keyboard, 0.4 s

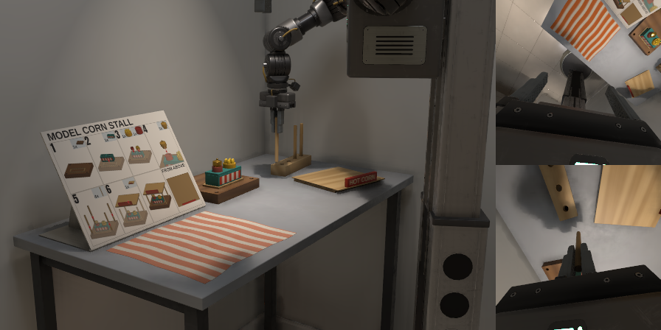R 94 349 1948, 0 100 1, 83 0 -56, 11. L 33 -26 1328, 0 100 0, 15 0 99, 110. Base. Camera 519, 0 23 97, 100 0 0

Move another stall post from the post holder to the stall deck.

R> a46 r4 s81 x11
